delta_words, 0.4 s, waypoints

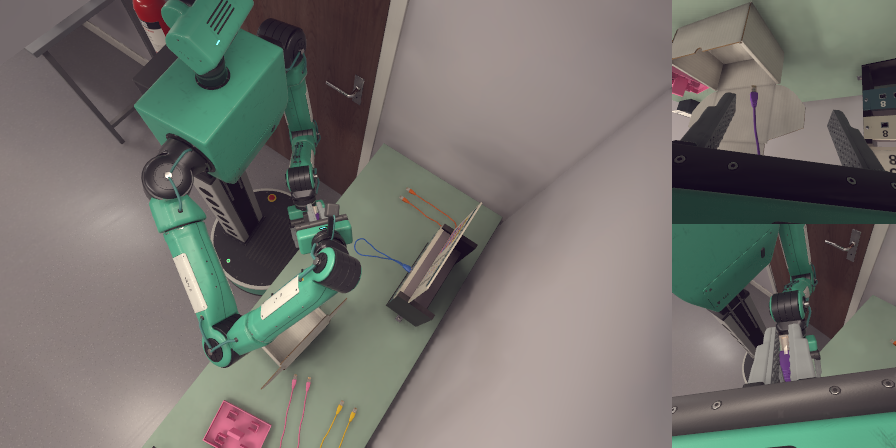R -15 798 340, -21 54 82, 97 0 25, 10. L -28 1144 382, 17 75 -64, 97 0 25, 90. Base. Camera 1396, 4 93 36, 100 -4 0

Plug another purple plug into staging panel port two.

R close 10 L right 0 B500500500
